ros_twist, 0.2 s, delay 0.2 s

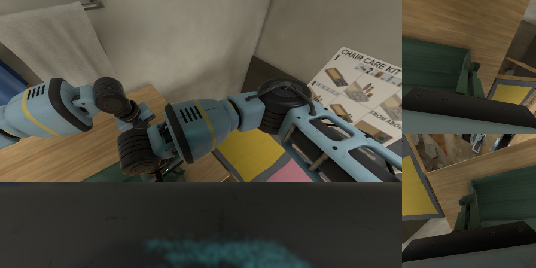R 295 87 909, 12 -17 -98, -58 79 -21, 6. L 452 202 907, 11 -16 -98, 58 -79 20, 8. Base. Head 0 57. Camera 157 0 1352, 54 0 -84, 0 -100 0

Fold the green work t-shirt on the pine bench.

right_twist: {linear: {x: 0.000, y: 0.000, z: 0.000}, angular: {x: 0.00, y: 0.00, z: 0.00}}
right_gripper: {position: 0.005}
left_twist: {linear: {x: 0.000, y: 0.000, z: 0.000}, angular: {x: -0.04, y: 0.00, z: 0.00}}
left_gripper: {position: 0.005}
cmd_vel: {linear: {x: -0.032, y: 0.042}, angular: {z: 0.00}}
head: {pan: 0.00, tilt: 0.00}
